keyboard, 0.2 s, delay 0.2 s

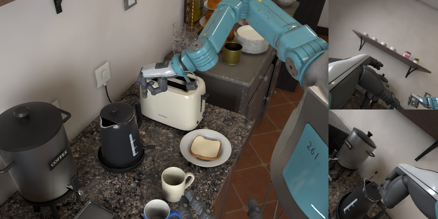R -63 589 769, -34 94 6, -92 -34 18, 0, tips 21 44 80, 17 47 124, 6 44 74. L 88 431 282, -18 9 98, 92 36 14, 96, tips 15 12 123, 21 -106 124, 4 -106 125. Camera 924, -1 65 76, 100 1 0

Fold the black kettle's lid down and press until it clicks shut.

esc
